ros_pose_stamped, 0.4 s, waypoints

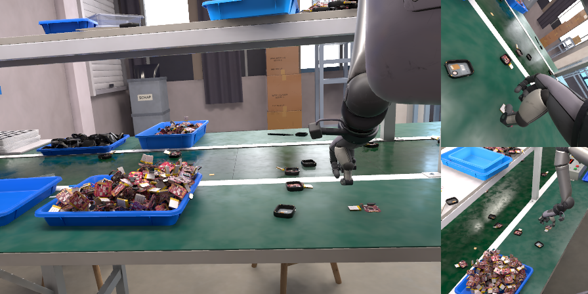R 342 -283 61, 0 0 -100, 74 -67 -1, 18, tips 13 18 91, 14 61 91, 5 36 62, -8 34 56. Camera -17 303 291, 76 -61 -22, -64 -77 -7
pose: {position: {x: 0.3418, y: -0.2830, z: 0.0611}, orientation: {x: -0.914, y: -0.407, z: 0.001, w: 0.003}}
gripper: {position: 0.0182}
thumb: {thumb_x: 0.0135, thumb_y: 0.0178, thumb_z: 0.0908}
index: {index_x: 0.0139, index_y: 0.0608, index_z: 0.0912}
middle: {middle_x: 0.0054, middle_y: 0.0364, middle_z: 0.0619}
ring: {ring_x: -0.0084, ring_y: 0.0337, ring_z: 0.0558}

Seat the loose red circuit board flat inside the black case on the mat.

pose: {position: {x: 0.3256, y: -0.3086, z: 0.0251}, orientation: {x: -0.924, y: -0.381, z: -0.002, w: 0.001}}
gripper: {position: 0.0179}
thumb: {thumb_x: 0.0135, thumb_y: 0.0171, thumb_z: 0.0900}
index: {index_x: 0.0138, index_y: 0.0604, index_z: 0.0913}
middle: {middle_x: 0.0055, middle_y: 0.0364, middle_z: 0.0627}
ring: {ring_x: -0.0084, ring_y: 0.0337, ring_z: 0.0553}
